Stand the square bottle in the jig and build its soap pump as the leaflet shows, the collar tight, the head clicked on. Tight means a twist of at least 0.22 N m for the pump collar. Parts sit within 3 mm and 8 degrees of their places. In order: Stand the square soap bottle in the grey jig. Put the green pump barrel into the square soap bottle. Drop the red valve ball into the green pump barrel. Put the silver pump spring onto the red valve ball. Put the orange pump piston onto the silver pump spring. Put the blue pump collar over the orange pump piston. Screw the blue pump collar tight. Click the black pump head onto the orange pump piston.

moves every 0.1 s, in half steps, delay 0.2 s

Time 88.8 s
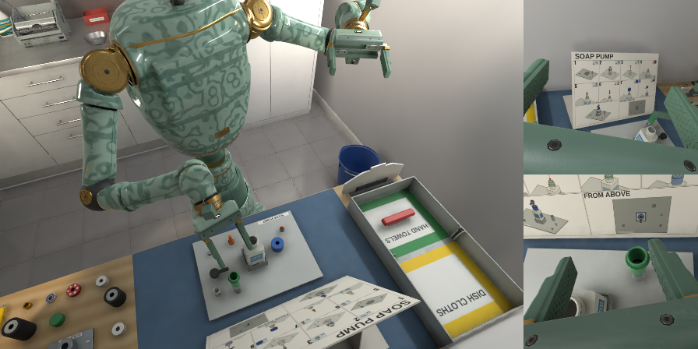C550 R477666316545565438419500441069e384644360 L553583394490515402401496510110e563619505

R493522490500496500500
R497508498 L502500501
hold
hold
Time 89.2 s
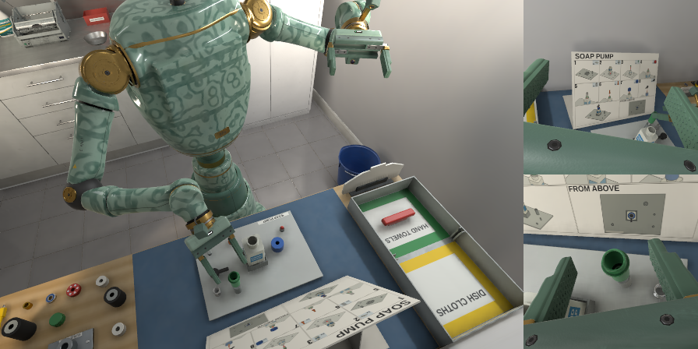C550 R475670314547565440421500439069e379642359 L554583394490515402401496510110e563619505

R504506495499500502473
R506516492
R507520490499500502500
R506518492
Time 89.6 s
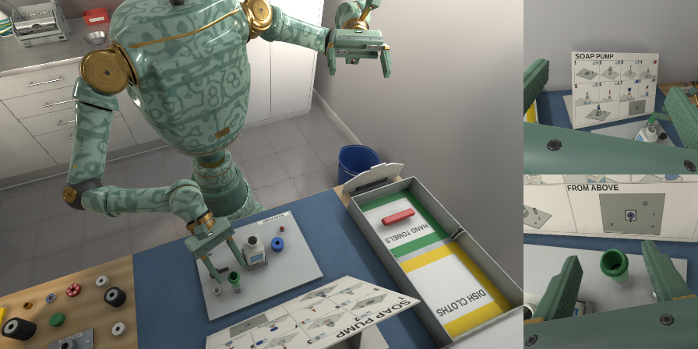C550 R476672313546565439421499439042e380643359 L554583394490515402401496510110e563619505

hold
hold
R499500502
hold
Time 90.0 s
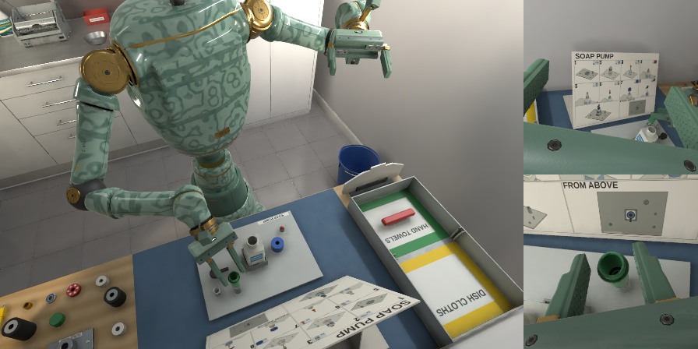C550 R477674312546565439421499439042e381643359 L554583394490515402401496510110e563619505

hold
hold
R500500500500500500478
hold
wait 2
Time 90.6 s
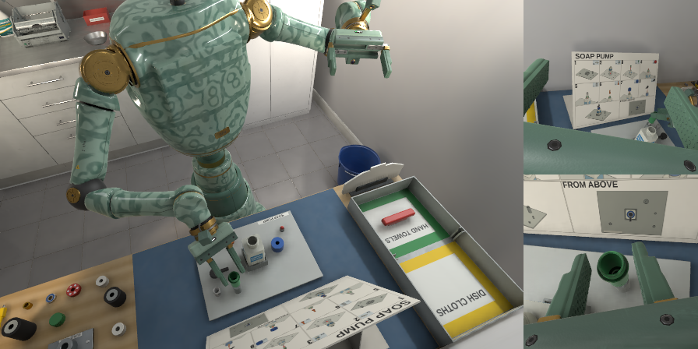C550 R477675311546565439421499439024e381643359 L554583394490515402401496510110e563619505

hold
R499498502500500500493
R499498502500500500504
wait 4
R500482500
R500466500
R500456500
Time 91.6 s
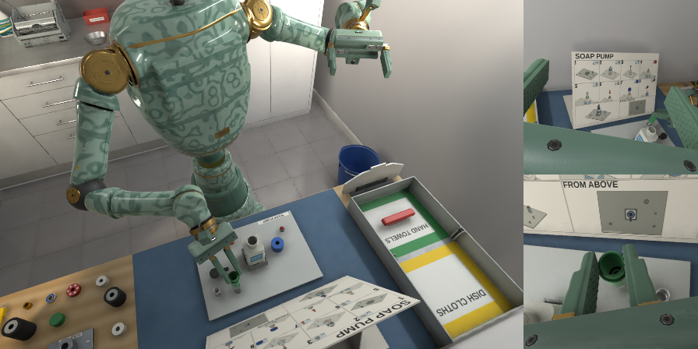C550 R477673312546565439421499439024e381643359 L554583394490515402401496510110e563619505

R500454500
R500448503
R504442508
R512428524
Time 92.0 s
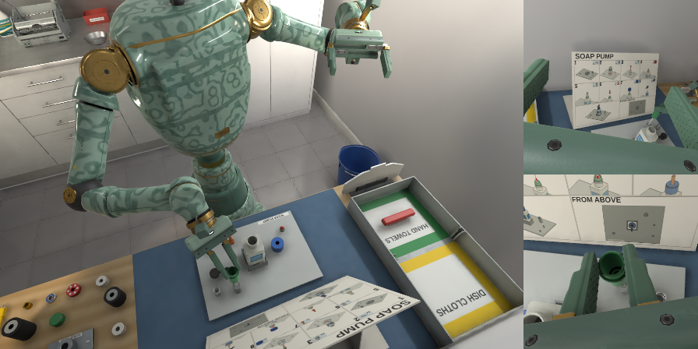C550 R477664312546565439421499439024e381641357 L554583394490515402401496510110e563619505

R522420544
R529424561
R537432572e571518505
R538450573e577524514
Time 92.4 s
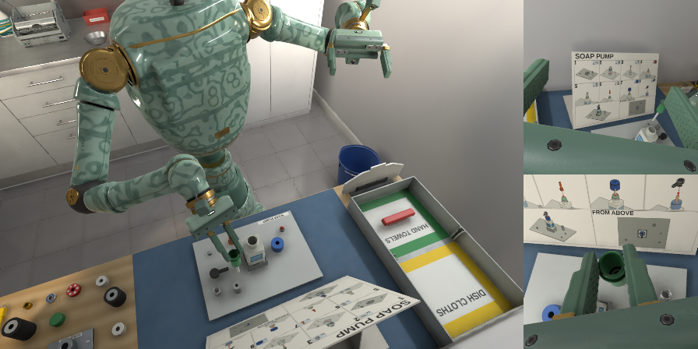C550 R481648320546565439421499439024e389640354 L554583394490515402401496510110e563619505

R536468566
R524498548
R514526528500500497500
R505550511
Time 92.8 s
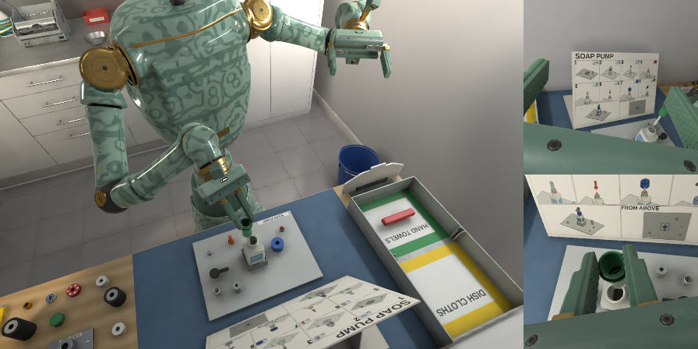C550 R488643334546565439421499439024e402644357 L554583394490515402401496510110e563619505

R500558503
R499556502
R499548502
R499528502
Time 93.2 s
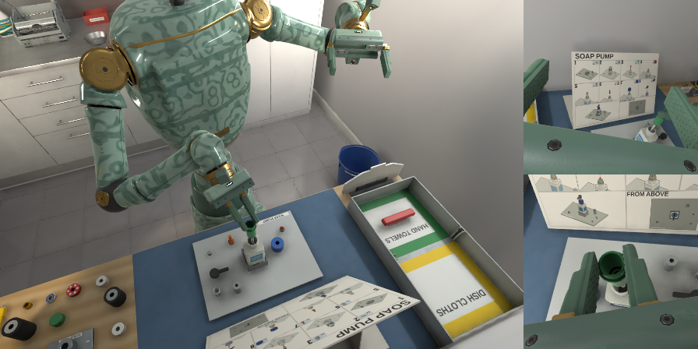C550 R489653334547564439421500439024e397646359 L554583394490515402401496510110e563619505

hold
R499500502
hold
R500500500
R500502500500500503500
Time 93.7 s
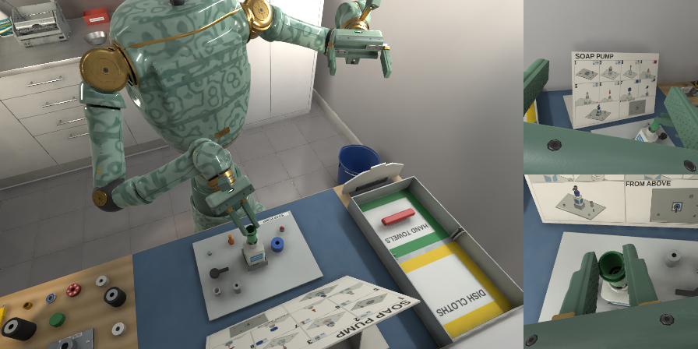C550 R489657335547564439421500439024e396647360 L554583394490515402401496510110e563619505

R502506501
R502510501500500503500
R500514500
R499524502
R499536502
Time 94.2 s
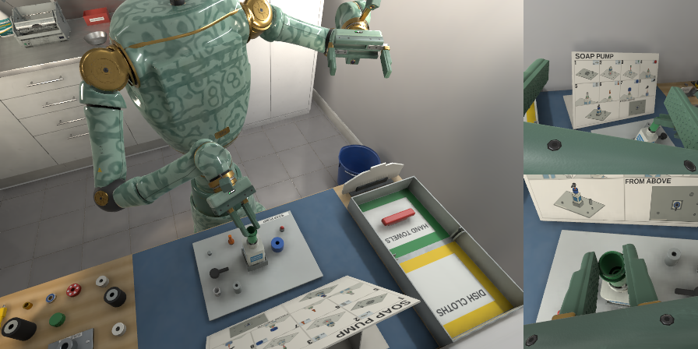C550 R489658334546565439421498439024e396647360 L554583394490515402401496510110e563619505

R500540500
R500538500
R497528500
R499518502
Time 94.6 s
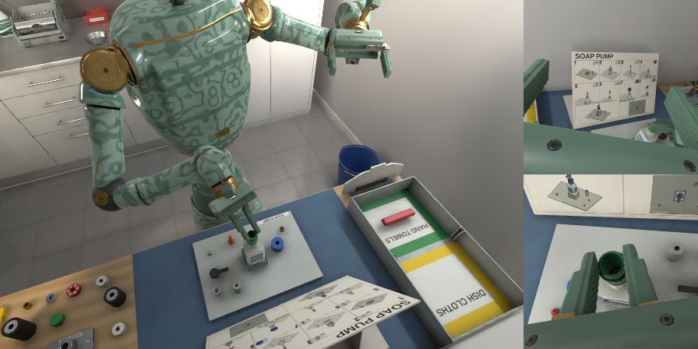C550 R489666334545565439421498439024e394648361 L554583394490515402401496510110e563619505

hold
R500502500
hold
hold
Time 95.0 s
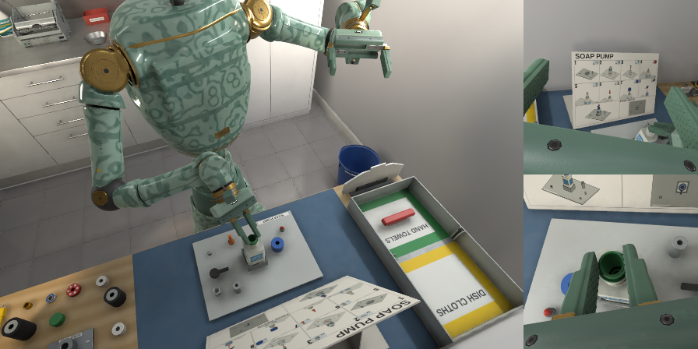C550 R489669335546565439421498439024e394648361 L554583394490515402401496510110e563619505

R500500500500500500518
hold
hold
R499498502
hold
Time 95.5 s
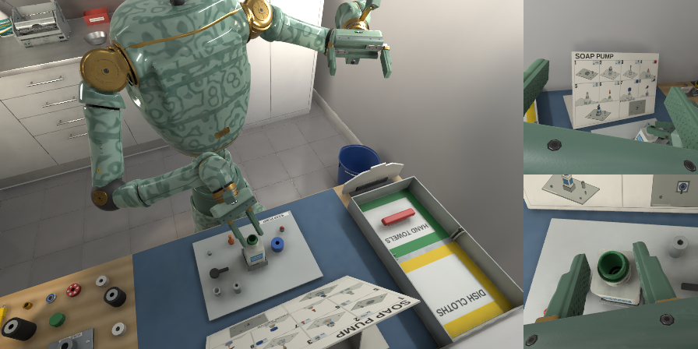C550 R489669334546565439421498439042e393648362 L554583394490515402401496510110e563619505

hold
hold
R498482513500496500500
R499468532500490500500
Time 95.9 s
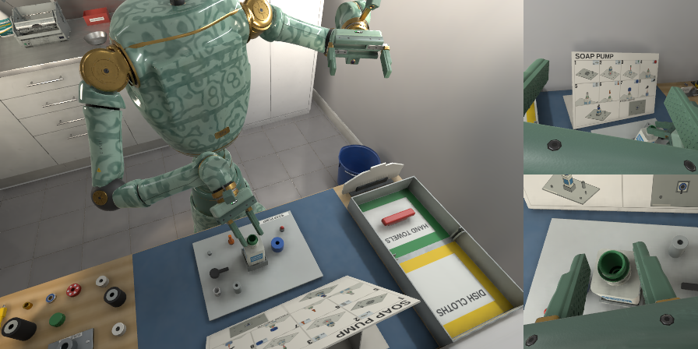C550 R489669335546565439421498439042e393648362 L554583394490515402401496510110e563619505

R510474554500484500500
R522492571501480498500
R536520576501476498500
R547544574500472500500
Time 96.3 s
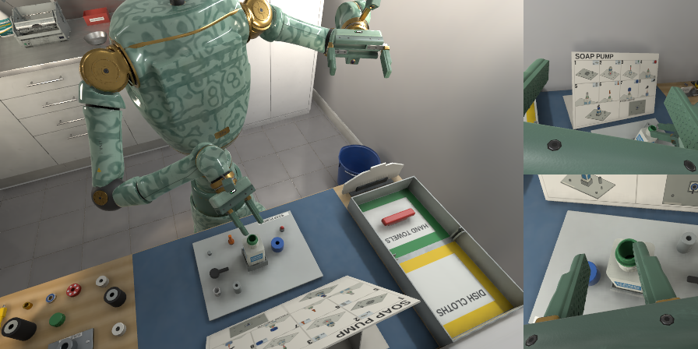C550 R491665345552565445428499431042e394649362 L553583394490515402401496510110e563619505

R551564562500470500500
R552574548501470498500
R549580531501470498500
R544580518501474498500e516500499
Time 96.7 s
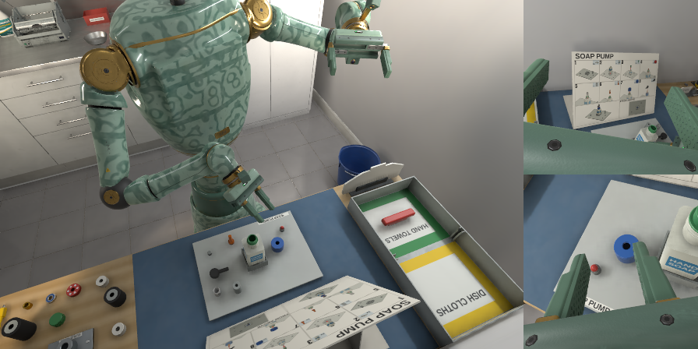C550 R501677358562565456443499418042e398650364 L554583394490515402401496510110e563619505

R534568505501480498500e514500501
R523548499501488498500
R512524497500494500500
hold
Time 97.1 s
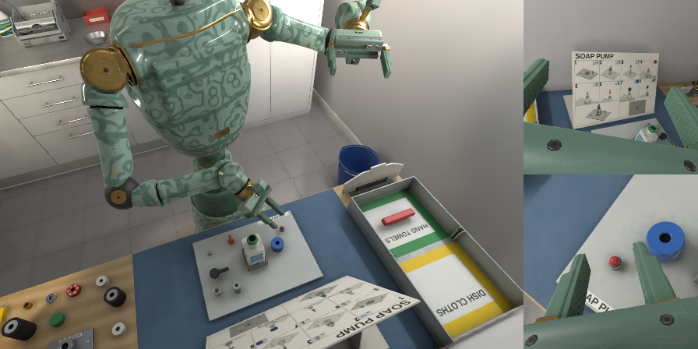C550 R509692360568565466456500410042e401650364 L554583394490515402401496510110e563619505

hold
hold
R505510496502500501481
R509522494
R511524495
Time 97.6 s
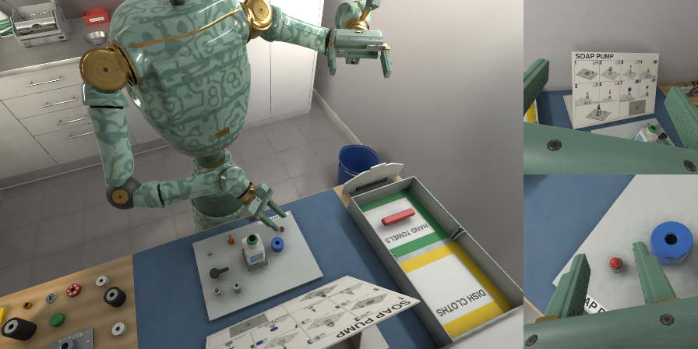C550 R510693360568565467456500410042e402650364 L554583394490515402401496510110e563619505

R508520496
R504510498
hold
R500500500
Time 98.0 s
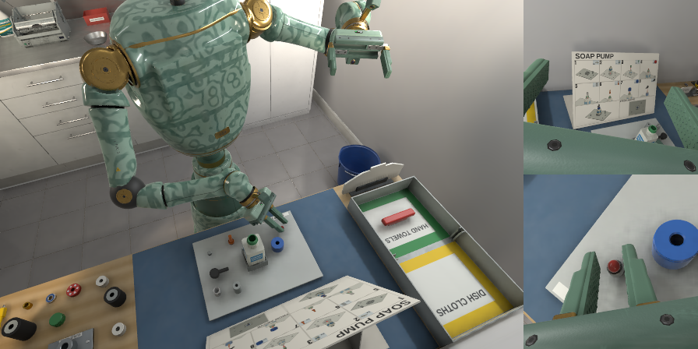C550 R512697358568566467456500410023e404651365 L554583394490515402401496510110e563619505

hold
R499500502500500500486
R499498502
hold
hold
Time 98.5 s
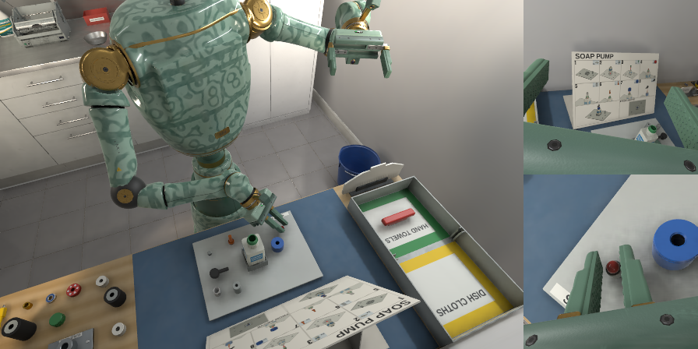C550 R512697358568566467456500410011e404651365 L554583394490515402401496510110e563619505

R500500500500498500497
hold
R500500500500500500500
hold
hold
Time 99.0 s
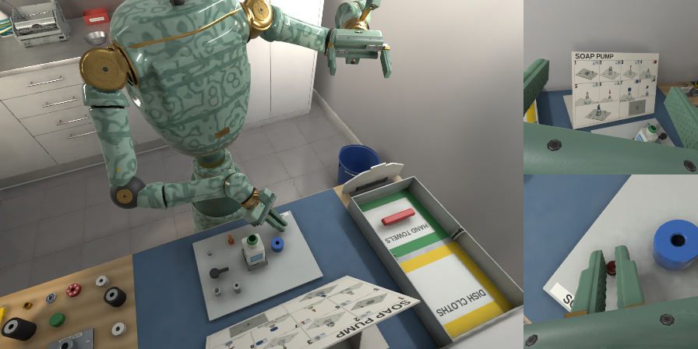C550 R512697358568566467457500410011e404650364 L554583394490515402401496510110e563619505

R498474499
R494446495
R483422483
R473412470500502500500
R462412460
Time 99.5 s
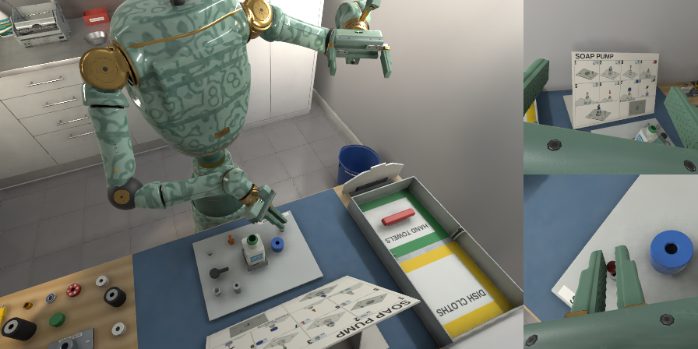C550 R510688357568566467457500410011e402648361 L554583394490515402401496510110e563619505

R454418451
R445426443500502500500
R442436437
R443452439e439454475
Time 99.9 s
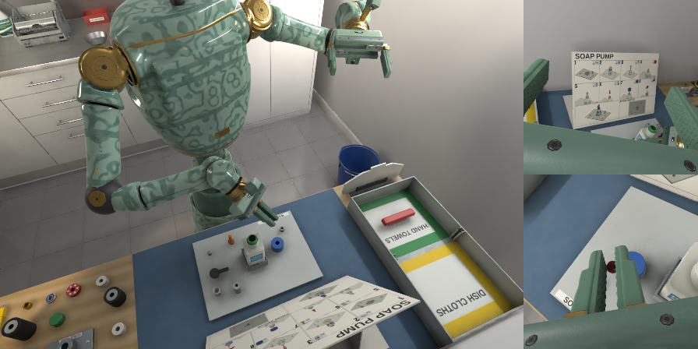C550 R501671347568565467456500410011e393638352 L554583394490515402401496510110e563619505

R449470445
R464496461
R479514477
R492516491
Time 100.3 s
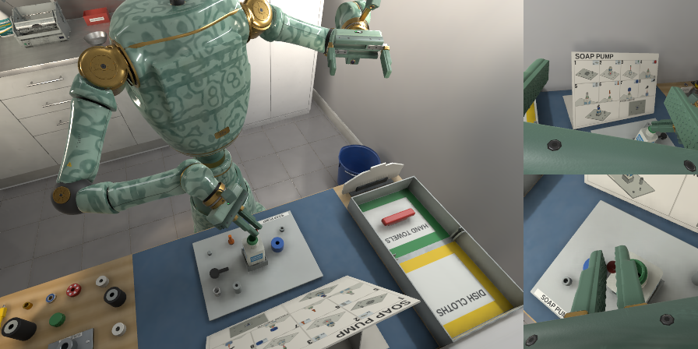C550 R491664336568565466455500411011e382630348 L553583394490515402401496510110e563619505

R497506498
hold
hold
R500500500500502500520
hold
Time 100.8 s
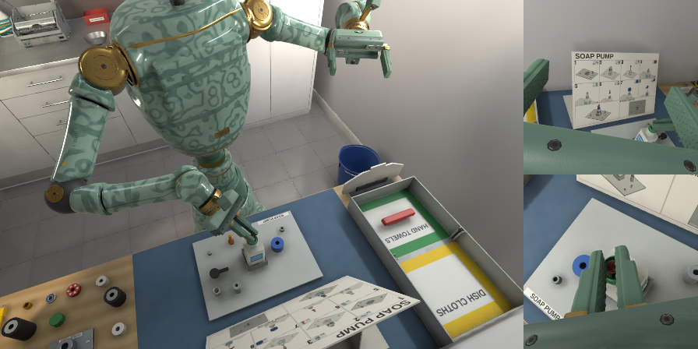C550 R490666335568565466455500411011e380630349 L554583394490515402401496510110e563619505

hold
hold
hold
hold
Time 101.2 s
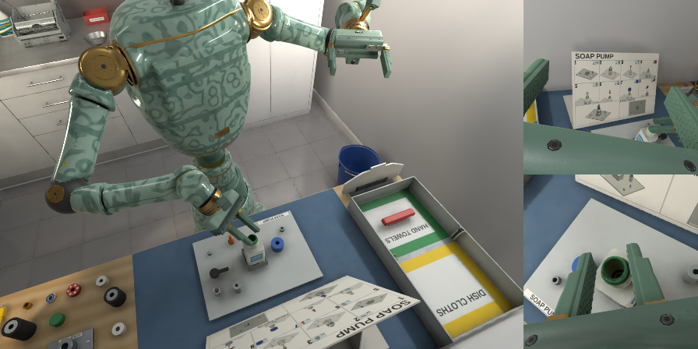C550 R490666335567565466455500411031e381630349 L554583394490515402401496510110e563619505

R485488489500504500504
R467480474500512500500
R449488458500520500500
R437508447500526500500
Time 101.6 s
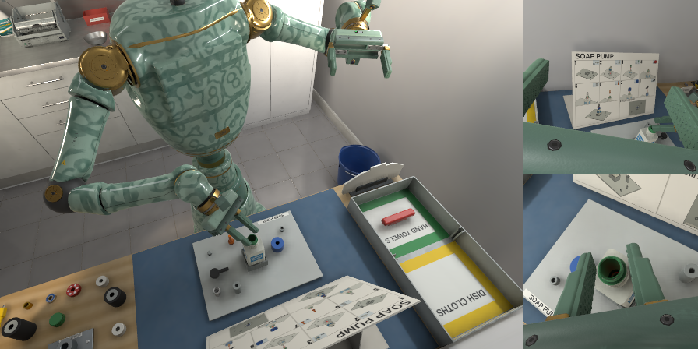C550 R487664332566565463451500413031e378629348 L554583394490515402401496510110e563619505

R434528444500530500500
R437542447500532500500
R442556450500534500500
R449562455500534500500
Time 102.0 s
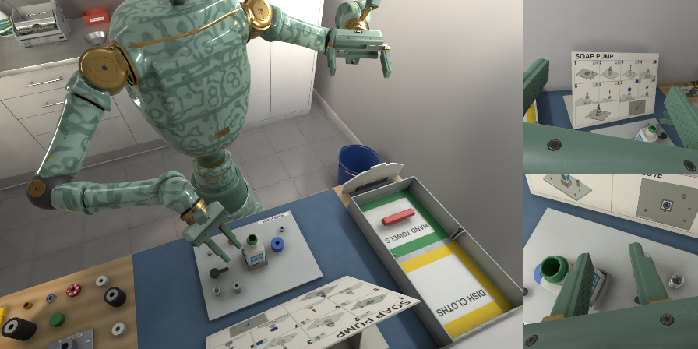C550 R473669321557566451434500424035e370627351 L554583394490515402401496510110e563619505

R454570461499532502500
R461572469499530502500
R474562481500522500500
R487546491500514500500
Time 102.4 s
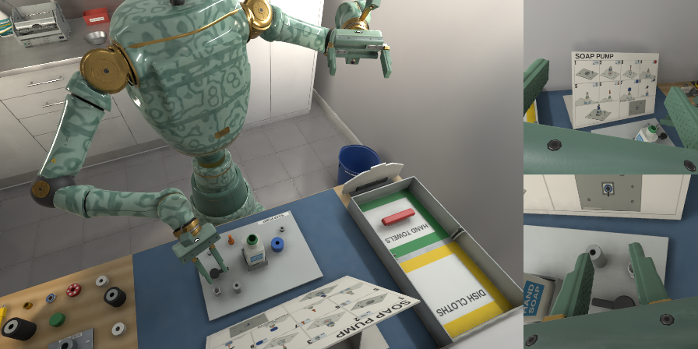C550 R463685312543566438418500443035e369633355 L554583394490515402401496510110e563619505

R495524496
R499508502
hold
hold
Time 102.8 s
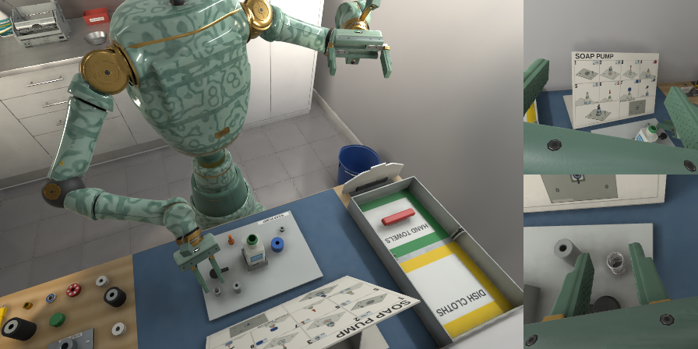C550 R462690311540566436415500447035e371636357 L554583394490515402401496510110e563619505

R502510494502502501500
R504520488500502503500
R505522489
R505518494
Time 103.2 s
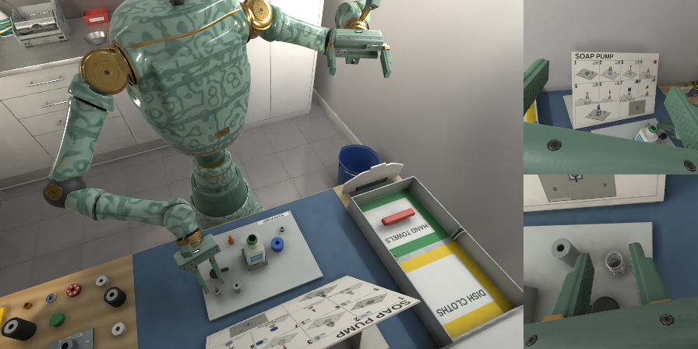C550 R462692310539566436415499447035e372637357 L554583394490515402401496510110e563619505

R501510496
hold
hold
hold
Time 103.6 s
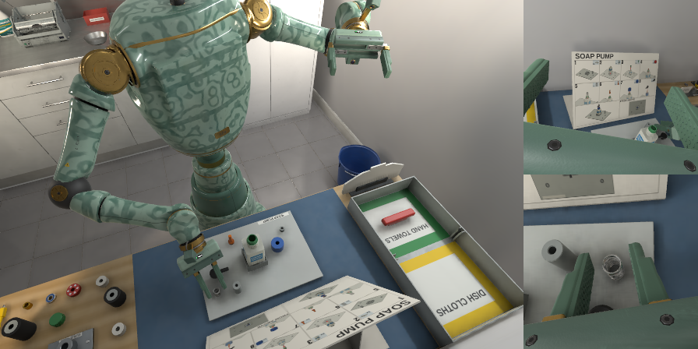C550 R463695309539566436415499447035e373638357 L554583394490515402401496510110e563619505

R500498500500500500480
hold
hold
hold
hold
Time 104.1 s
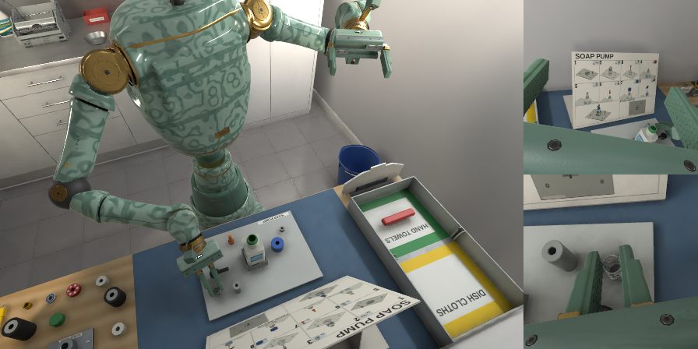C550 R463694309539566436415499447018e373638357 L554583394490515402401496510110e563619505

R499500502500500500496
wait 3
R503472502
R507442508500498500500
R519416519
R532406531500498500500
R545406543500496500500
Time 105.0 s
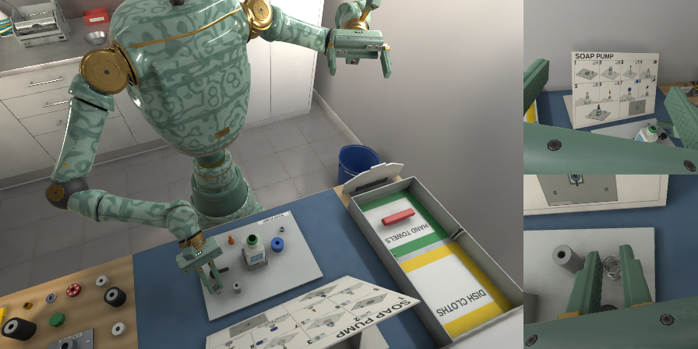C550 R464687310539566436415499447018e372635355 L554583394490515402401496510110e563619505

R554414552
R561420559500496497500
R565428563
R564444565500496500500
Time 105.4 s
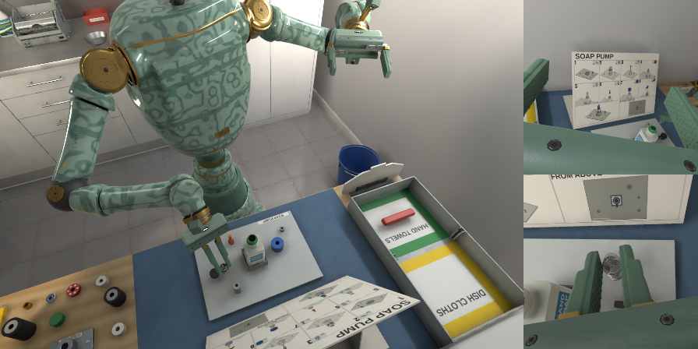C550 R474668320541566437417499445018e381636353 L554583394490515402401496510110e563619505

R561460559
R545488543e556528519
R527512527
R509516512
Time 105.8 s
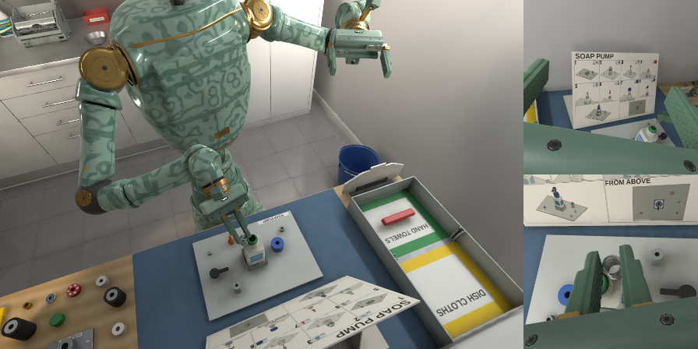C550 R487658332542566438418500443018e396642355 L554583394490515402401496510110e563619505

hold
R500500500
hold
hold
